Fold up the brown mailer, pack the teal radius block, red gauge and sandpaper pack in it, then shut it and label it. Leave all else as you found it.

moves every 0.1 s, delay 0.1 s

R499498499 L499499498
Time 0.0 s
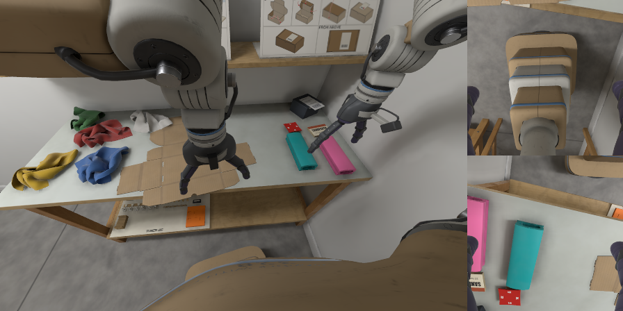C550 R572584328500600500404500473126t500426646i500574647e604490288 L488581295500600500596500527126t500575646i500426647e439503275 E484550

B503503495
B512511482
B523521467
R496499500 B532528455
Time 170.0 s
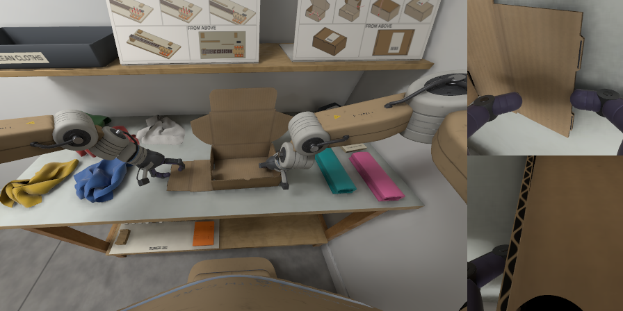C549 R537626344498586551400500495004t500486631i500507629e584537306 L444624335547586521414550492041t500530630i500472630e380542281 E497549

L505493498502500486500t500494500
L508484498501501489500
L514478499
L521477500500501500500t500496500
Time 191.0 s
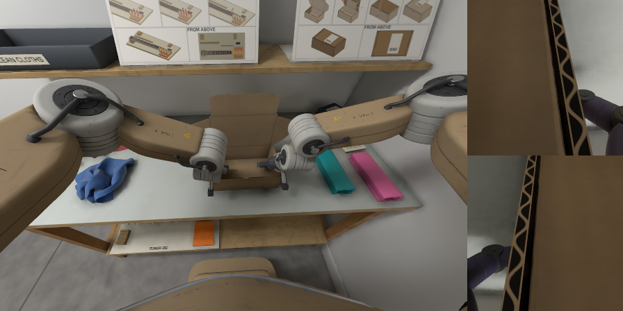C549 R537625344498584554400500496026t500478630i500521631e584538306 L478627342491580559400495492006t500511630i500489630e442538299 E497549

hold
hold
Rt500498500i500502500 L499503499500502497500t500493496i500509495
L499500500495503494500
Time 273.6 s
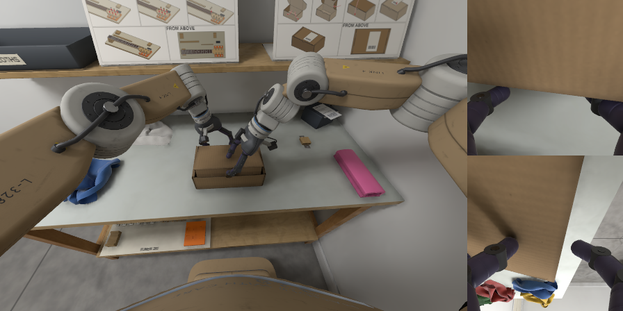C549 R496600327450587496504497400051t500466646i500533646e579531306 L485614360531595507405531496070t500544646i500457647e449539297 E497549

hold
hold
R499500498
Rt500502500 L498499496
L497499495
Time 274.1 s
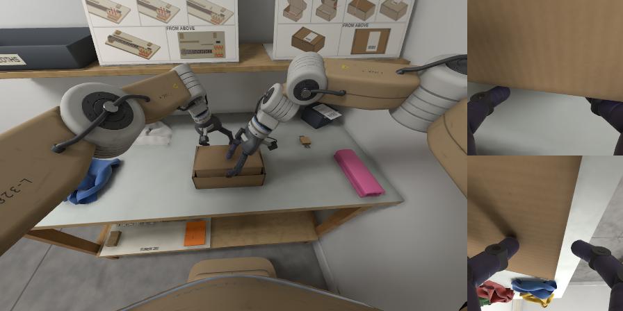C549 R496600327450586495504497400051t500466646i500534646e579532306 L485614360531595507405531496070t500544646i500457647e449539297 E497549

L497498495
hold
hold
hold
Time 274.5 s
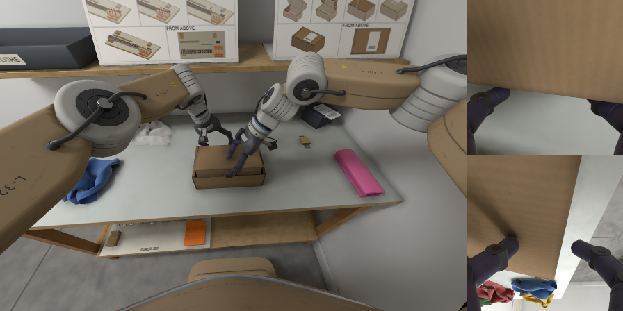C549 R496600327450587495504497400051t500466646i500534646e579532306 L485614360531595507405531496070t500544646i500457647e448538297 E497549

R499506497498499500500t500501499 L483489499503499502500t500488500i500512500
R500512496496499500500 L467480501506498504500
R499515496t500501500 L457474498507498505500t500488500i500512500
R499513496 L457476492506499506500t500496499i500506499
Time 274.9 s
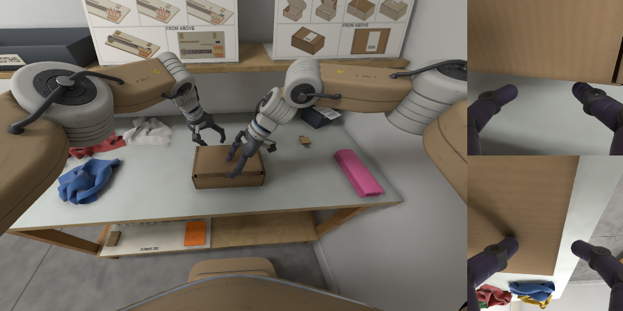C549 R496603326450586492505493400051t500466645i500534646e578533306 L476609361527595513404528496050t500533646i500467647e441533299 E497549

R500508497 L459476487505499507500t500489497i500516496
L462478482504499507500t500496499i500505499
L467479473503499506500t500492499i500510498e461478489
R500502498t500500501 L474482465501499506500t500504501i500494502
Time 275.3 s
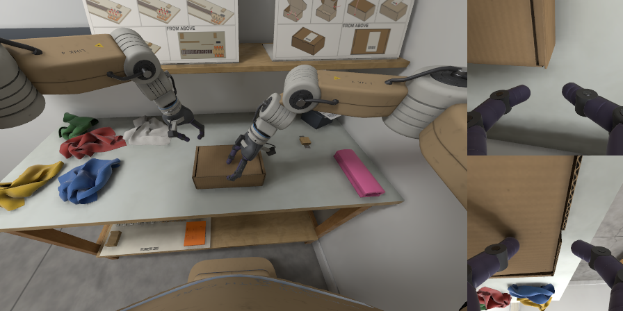C549 R496606326450586492505494400050t500467646i500534646e579535306 L460599356518596521402519496031t500525645i500478645e419523297 E497549

R500499497 L478483460501500505500
R502492498t500499500 L480483457501500505500t500505501
R510476499t500499500 L480483457501500505500
R517462500e513475495 L482484460500500505500e481479482
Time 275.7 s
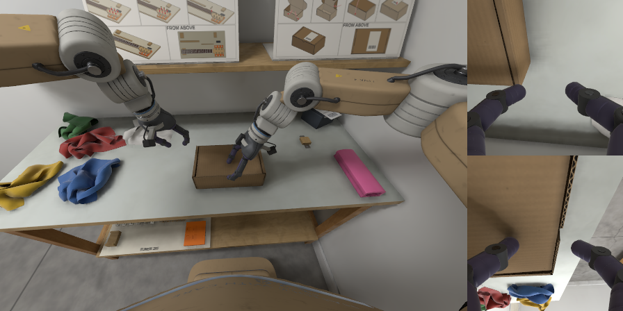C549 R496604326450586492505493400051t500466646i500534646e579535306 L450592340511596525401512496039t500528646i500473646e403515290 E497549

R515470499 L489489473e491481487
hold
hold
R500499500
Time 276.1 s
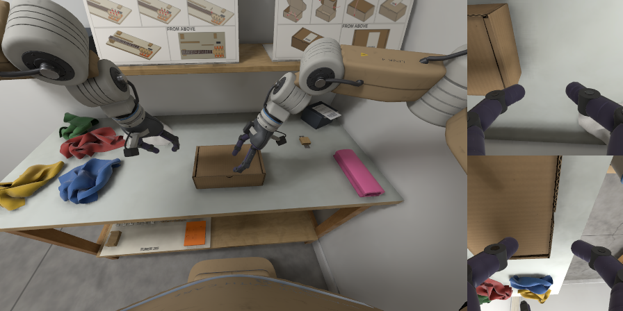C549 R501595326450586492505493400051t500465646i500534646e584528305 L446589332508596525401509496040t500528646i500472646e397509285 E497549

hold
R500498498
L502498498
R499498499
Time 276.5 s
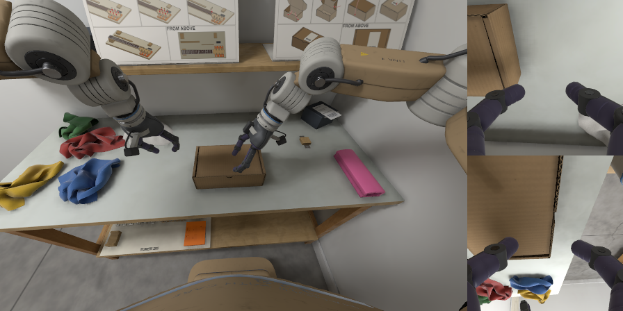C549 R501595326450586492505493400051t500465646i500534646e584528305 L446589332508597524400509496040t500528646i500472646e398509285 E497549

L502499499
L501499499
hold
hold
R520500508507502496500t500511500i500490500 Lt500496500i500505500
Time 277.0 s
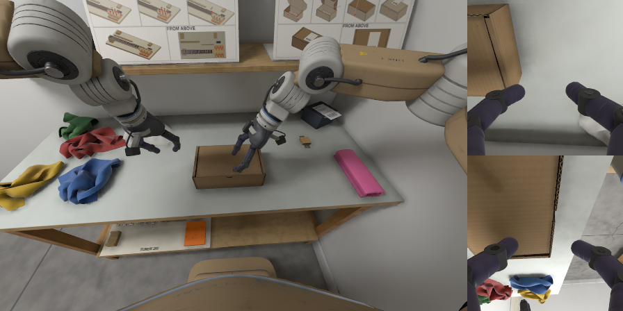C549 R500594326450586491505493400051t500465646i500534646e583528305 L446589332508597524400509496040t500528646i500472646e398508285 E497549

R540501517513503493500t500512500i500488500
R551502521516503492500t500511500i500488500 Lt500496500
R552502521517503492500t500506498i500492498 Li500503500
R550502521517504492500t500503500i500497500 Lt500494498i500510497
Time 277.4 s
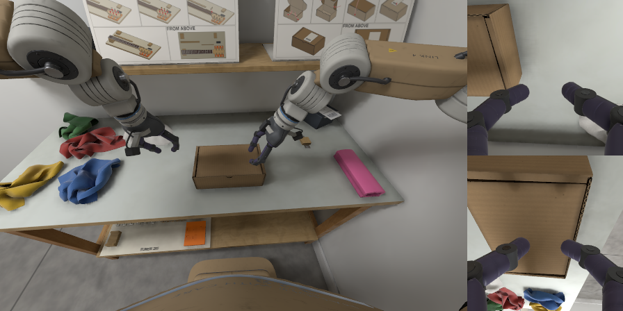C549 R516596334458590509501510401028t500478646i500522646e592525302 L446589332508597524400509496031t500524646i500477646e398508285 E497549

R549502522517504492500t500506498i500492498 Lt500498500i500503500
R548503521516504492500t500500501i500500501 Lt500495499i500507498
R550503521516504491500t500504499i500494499 Lt500502501i500496501
R550502521517503491500t500497501i500503501e524501485
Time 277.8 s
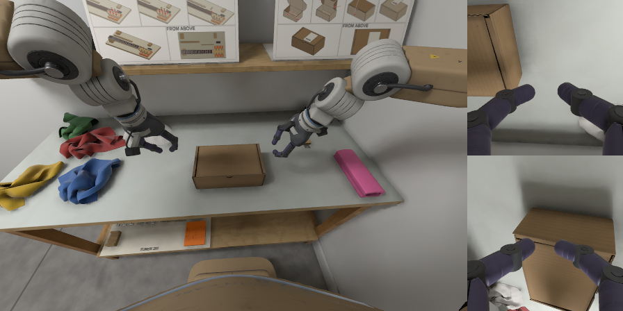C549 R537597344469589532498534406019t500481645i500517646e604525296 L446589332508597524400509496020t500520645i500483645e398509285 E497549

R549502521517503491500i500503501 Li500495502
R548503521517504492500t500497501
R548504521516504492500
R548503521516504492500
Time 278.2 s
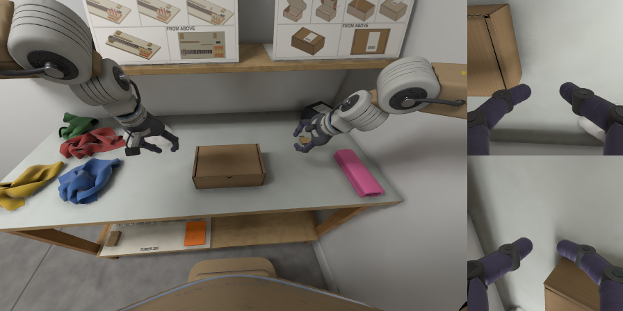C549 R558598354482582554499555416023t500479646i500519646e615527289 L446589332508597524400509496028t500522646i500478647e398509286 E497549

R550503522517504491500
R549503522517504492500
R549503522518503492500e520517478
R549503522518503492500
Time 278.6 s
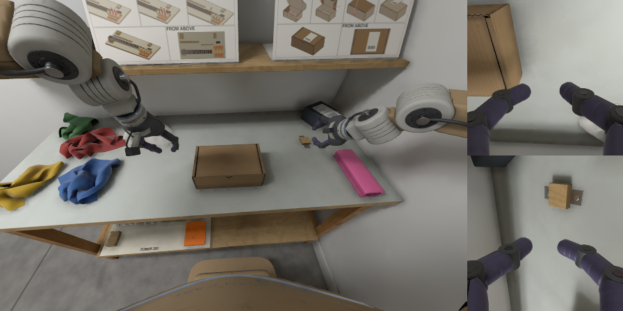C549 R579600364494569572503572431024t500479646i500520646e624534281 L446589332508597524400509496028t500522646i500478647e398508286 E497549

R548503522517504492500
R549503522517504492500
R548503522518503492500
R550502522518503492500e501516497
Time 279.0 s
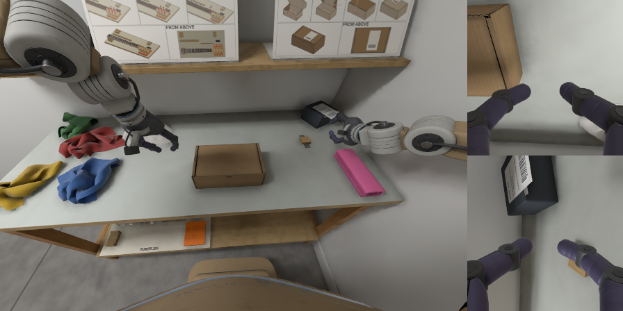C549 R600601374505551586509586449024t500479646i500520646e630540273 L446588332508597524400509496028t500522646i500478647e398508285 E497549

R546502521517503492500
R527499513512502495500
R508499504
hold
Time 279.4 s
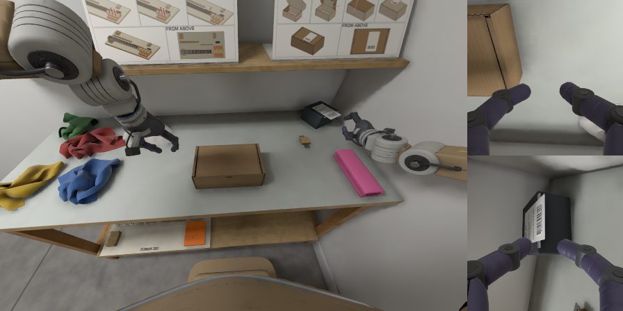C549 R616603381512534593515592465024t500479646i500520646e630546272 L446589332508597524400509496028t500522646i500478647e397509285 E497549

hold
hold
hold
R498498500 L498499499
R497498500 L498499500
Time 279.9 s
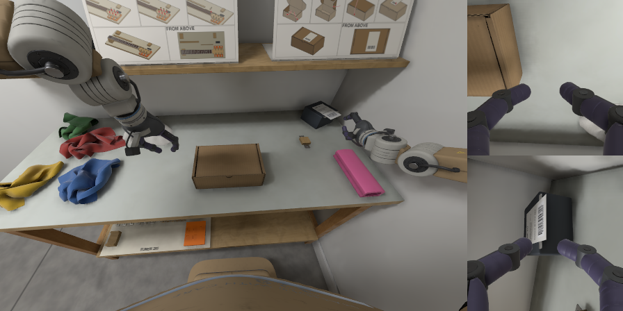C549 R616603381512533594515593466024t500479646i500520646e630547273 L446589332508597524400509496028t500522646i500478647e398509286 E497549

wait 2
R499498499
hold
R500501507
R501508520500499499500
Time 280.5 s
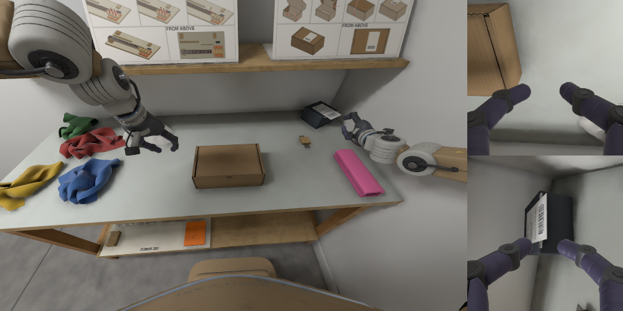C549 R615603382512533594515593466024t500479646i500520646e630547273 L446589333508597524400509496028t500522646i500478647e397509286 E497549

R502513530501498499500
R503514533501498499500
R503511532
R503506530500499499500
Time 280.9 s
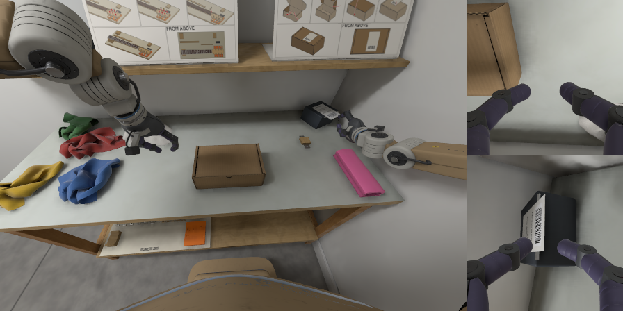C549 R616608393510532594517593467024t500479646i500520646e623551282 L446589333508597524400509496028t500522646i500478647e398509285 E497549

R502502524
R501499518
R500498509500501500500
R500497503
